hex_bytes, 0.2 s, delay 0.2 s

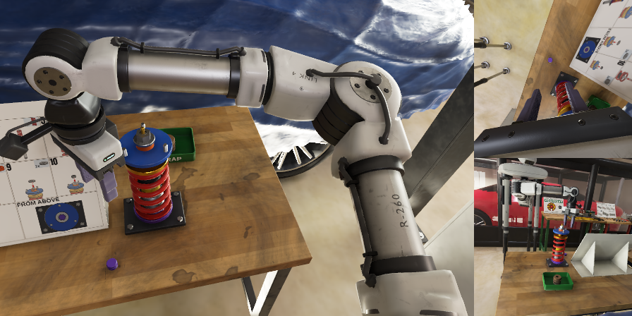R -184 453 347, 0 100 0, -78 0 63, 48. Camera 1446, 7 73 68, 99 -10 0

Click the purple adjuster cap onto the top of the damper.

8617F3A2D80080F6B2903
